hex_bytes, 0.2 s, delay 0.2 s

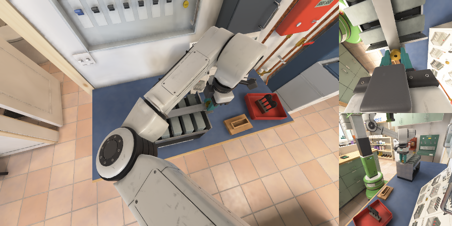R 165 410 224, 0 100 0, -17 0 99, 29. Camera 650, 0 91 41, 100 0 0

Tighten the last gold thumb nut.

7FB8028008047FAD6EC70
